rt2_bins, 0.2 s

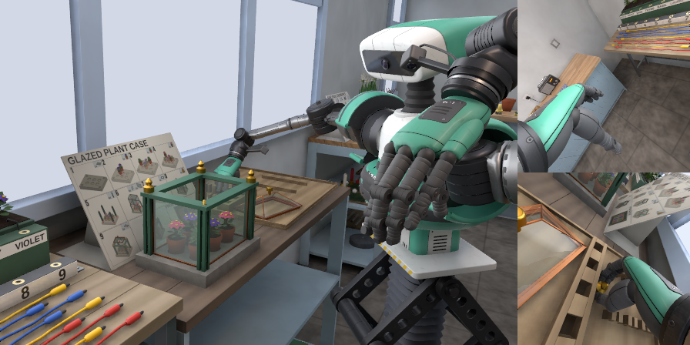R 350 -642 22, 0 0 -100, 69 72 0, 18, tips 15 31 124, 24 64 125, 6 64 125, -9 40 60, -21 40 54. L 299 485 372, 0 1 -100, -91 -42 0, 96, tips 15 12 123, 21 -106 124, 4 -106 125, -13 -107 122, -28 -104 102. Base. Camera 562 937 550, -19 -95 -26, -98 18 5

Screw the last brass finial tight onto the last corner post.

0 127 128 130 128 128 128 247 128 128 128 128 128 128 128 128 128 127 128 127 128 128 127 128 128 128 128 128 128 0 128 128 128 128 128 128 128 128 128 128 128 128 128 128 128 128 128 128
